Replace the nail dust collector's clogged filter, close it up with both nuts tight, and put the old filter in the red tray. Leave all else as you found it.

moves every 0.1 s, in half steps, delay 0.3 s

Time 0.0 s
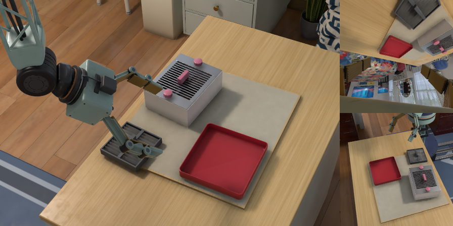C547 R480747473575565512500481598176e403575453

hold
R500500503502504501500
R501500508506510502493
R501498521516520502500
R501498534525534504492
R503498545533546503500
R504498554543556500492
R504498556548562497500
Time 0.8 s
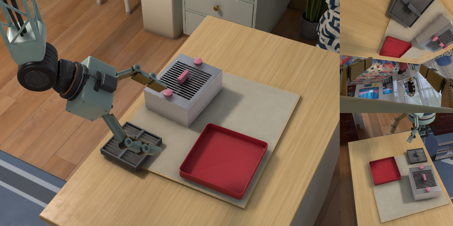C547 R480747476575565510511473596166e402575455

R504498556549566495493
R504498554551566494500
R504500551551568494492
R503502548553570493500
R502502547556572493493
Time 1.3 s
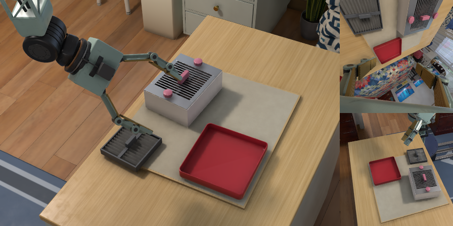C547 R482746490577564495554440558146e395578469

R503502542557572491500
R503504542557574491492
R504504541558576494500
R502502540558578494493
R502504537558580494500
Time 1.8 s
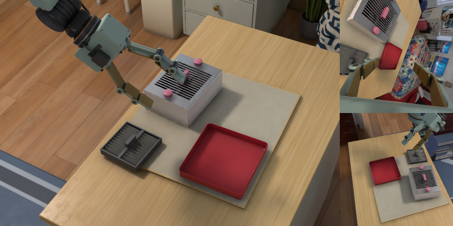C547 R482747502572566478563425480128e391583481

R502508537558582494492
R503508532556582493500
R504506531555582494493
R502508530554584496500
R504510528552588498492
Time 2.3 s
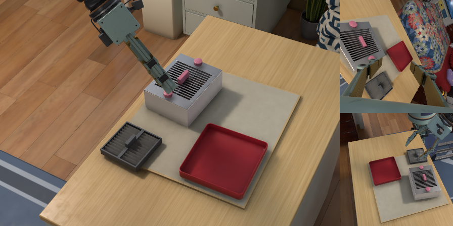C547 R483748512555577467516452414107e392588485

R502512527550590498500
R502510524547590501493
R501510521546592503500
R501510518545594504492
R501512518541594506500
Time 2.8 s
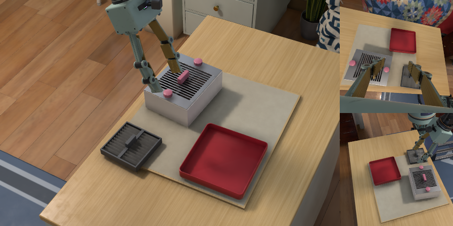C547 R483751520533590470441494419089e399591484

R501512516538596509494
R502518514536590513500
R503520512531578512500
R501518511524560508500
R499512507515540507500
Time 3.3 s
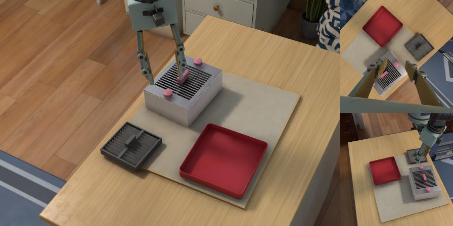C547 R483753526509599486401508495071e409593477

R499506502509520505500
hold
hold
hold
hold
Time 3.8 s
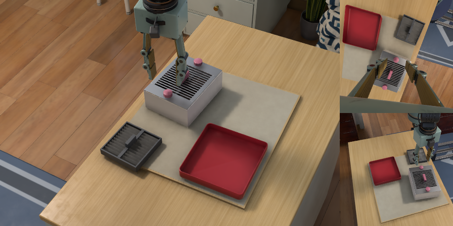C547 R483757528500600500407500536071e415594472

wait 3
R500506500500496500495
R502514501500488500484
R502528501500478500500
R502538501500468500477
R502544501500464500500
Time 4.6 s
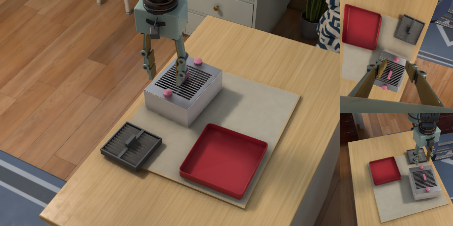C547 R483757528500600500406500534071e415594472

R503546502500466500494
R502540501500476500500
R500532500501488498500
R500524500501496498500
R500518500
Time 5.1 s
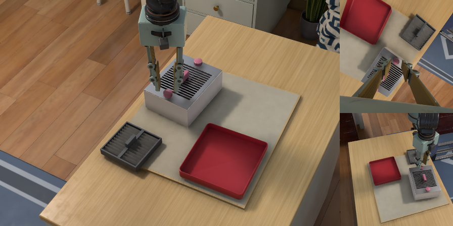C547 R484767528500600500400500508040e419600475

hold
R500502500
hold
R500500500500500500476
hold
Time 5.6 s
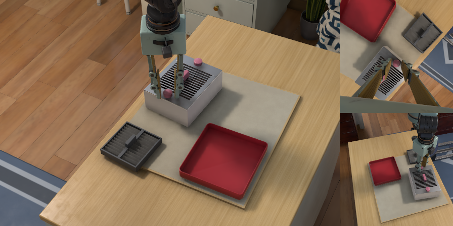C547 R484773528500600500400500502040e421603477

hold
hold
hold
hold
hold
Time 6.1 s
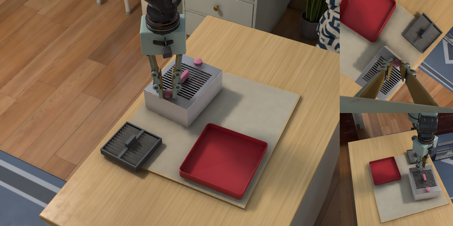C547 R484773528500600500400500502026e421603477

hold
R500500500500466500500
R500500500500432500500
R500500500500416500500
R500500500500416500500
R500500500500416500500
R500500500500416500500
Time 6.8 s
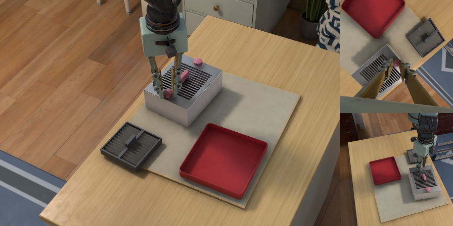C547 R484773528500600500402500479026e421603477

R500500500500416500500
R500500500500418500500
R500500500500418500500
R500500500500416500500
R500500500500416500500
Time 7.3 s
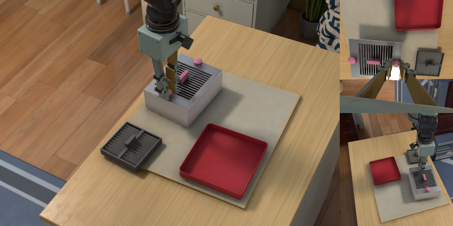C547 R484773528500600500445500417026e421602477

R500500500500416500500
R500500500500416500500
R500500500500416500500
R500500500500416500500
R500500500498416499500
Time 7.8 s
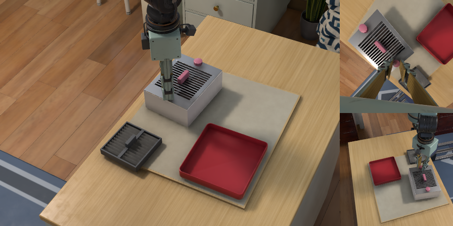C547 R484773528500600500517500401026e421602476

R500500500498416499500
R500500500500416500500
R500500500500416500500
R500500500500416500500
R500500500500418500500
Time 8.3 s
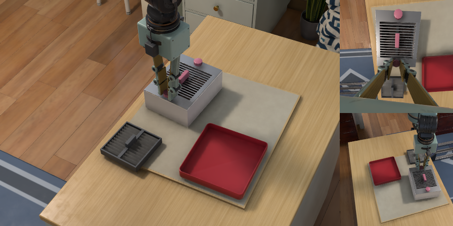C547 R484772528500600500581500441026e421603477

R500500500500418500500
R500500500500416500500
R500500500500416500500
R500500500500416500500
R500500500500416500500
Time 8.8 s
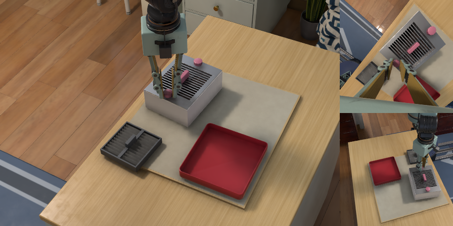C547 R484772528500600500599500513026e421603477

R500500500500416500500
R500500500500416500500
R500500500500416500500
R500500500500416500500
R500500500500416500500
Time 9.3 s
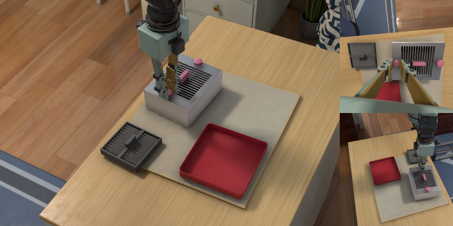C547 R484772528500600500562500579026e421603477

R500500500500416500500
R500500500500418500500
R500500500500428500510
R500500500500458500509
R500500500500486500500
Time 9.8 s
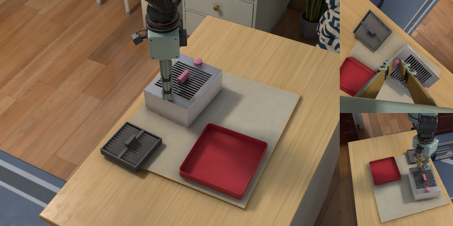C547 R484772528500600500490500599026e421603477

R500500500500498500500
R500500500500510500500
R500500500500542500500
R500500500500572500500
R500500500500584500500
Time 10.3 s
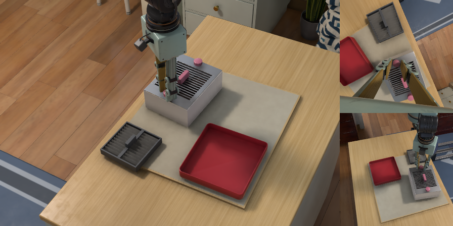C547 R484772528500600500457500590035e421603477

R500500500500586500500
R502500501500586500500
R502500501500584500500
R500500500500584500500
R498500499500584500500
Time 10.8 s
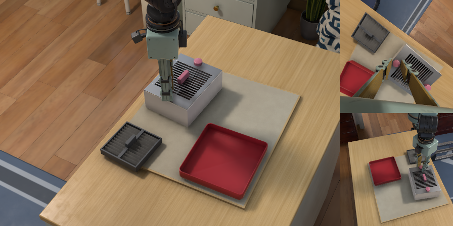C547 R484772528500600500514500599035e421603477

R500500500500584500500
R500500500500586500500
R500500500500586500500
R500500500500584500500
R500500500500584500500
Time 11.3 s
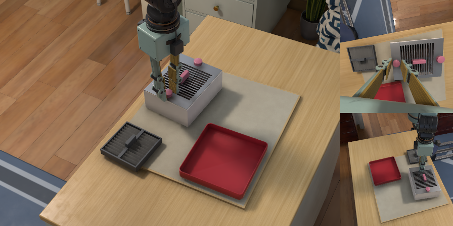C547 R484772528500600500579500561035e421603477

R500500500500584500500
R500500500500584500500
R500500500500584500500
R500500500500586500500
R500500500500586500500
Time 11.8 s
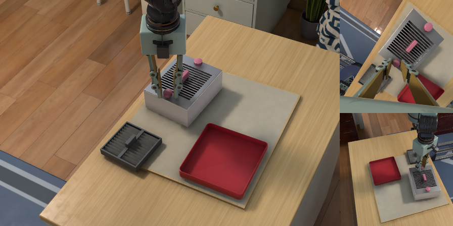C547 R484772528500600500599500488035e421602477

R500500500500584500500
R500500500500584500500
R500500500500584500500
R500500500500586500500
R500500500500586500500
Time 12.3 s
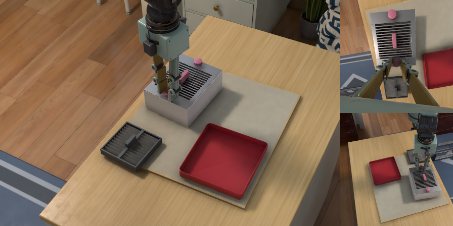C547 R484772528500600500562500422035e421602477

R500500500500584500500
R500500500500584500500
R500500500500584500500
R500500500500584500500
R500500500500584500500
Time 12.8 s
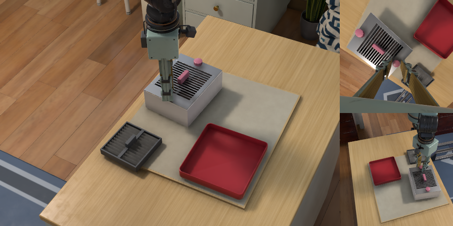C547 R484772528500600500490500401035e421602477

R500500500500586500500
R500500500500586500500
R500500500500584500500
R500500500500584500500
R500500500500560500500
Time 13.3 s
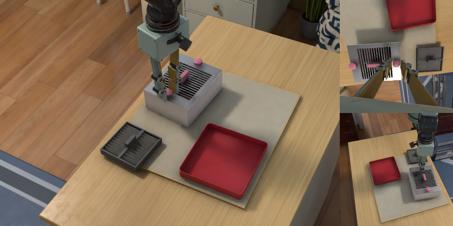C547 R484772528500600500423500436035e421603477

R500500500500526500500
hold
R500500500500500500485
hold
hold
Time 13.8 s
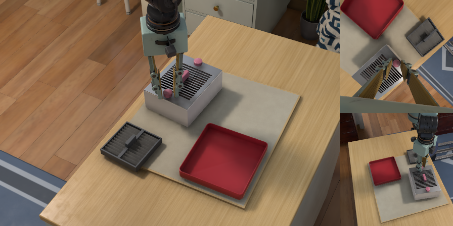C547 R484772528500600500401500489035e421603477

hold
hold
hold
R500500500500466500500
R500500500500430500500
R500500500500414500500
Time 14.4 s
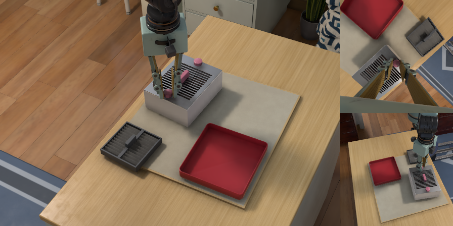C547 R484772528500600500401500489026e421603477

R500500500502416501500
R500500500502416501500
R500500500500416500500
R500500500498414499500
R500500500498414499500
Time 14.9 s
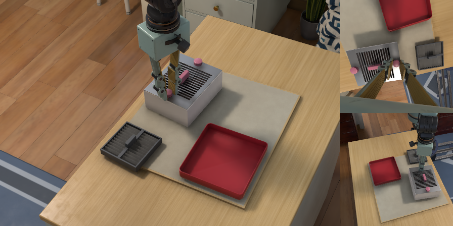C547 R484772528500600500426500433026e421603477

R500500500500416500500
R500500500500416500500
R500500500500416500500
R500500500500414500500
R500500500500414500500
